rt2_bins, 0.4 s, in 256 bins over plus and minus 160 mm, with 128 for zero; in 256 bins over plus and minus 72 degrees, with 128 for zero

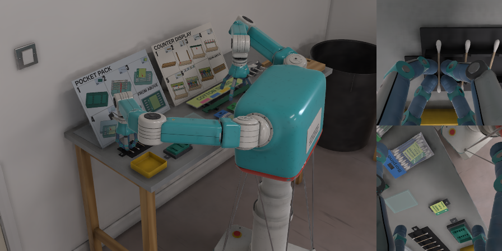R 242 -110 990, 0 0 -100, 0 100 0, 126, tips 0 -73 123, 72 0 123, 0 72 123, -72 0 123. L 564 256 828, 0 -1 -100, 50 -87 1, 10, tips 0 12 123, 12 0 123, 0 -12 123, -12 0 123. Base. Camera -425 1617 2000, 39 -75 -54, -89 -46 0

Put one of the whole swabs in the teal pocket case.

0 128 128 128 128 128 128 0 128 128 128 128 128 128 128 128 128 128 128 128 129 128 120 128 128 128 235 128 128 128 128 128 128 128 128 128 128 128 128 128 128 128
